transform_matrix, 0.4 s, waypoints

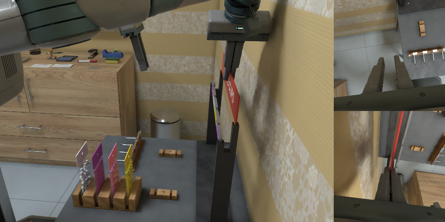R 767 -16 325, 0 43 -90, -100 -1 0, 2. L 498 253 259, 25 0 -97, 0 -100 0, 24. Base. Camera 683 -710 540, -10 90 -42, 99 11 1
right matrix: 0.007 -1.000 0.001 0.767 -0.905 -0.006 0.426 -0.016 -0.426 -0.004 -0.905 0.325; gripper: 0.002
left matrix: 0.967 0.003 0.255 0.498 0.002 -1.000 0.003 0.253 0.255 -0.002 -0.967 0.259; gripper: 0.024
base: 0.000 0.000 0.000

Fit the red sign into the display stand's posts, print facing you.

right matrix: 0.006 -1.000 0.001 0.767 -0.905 -0.005 0.426 -0.016 -0.426 -0.004 -0.905 0.312; gripper: 0.000
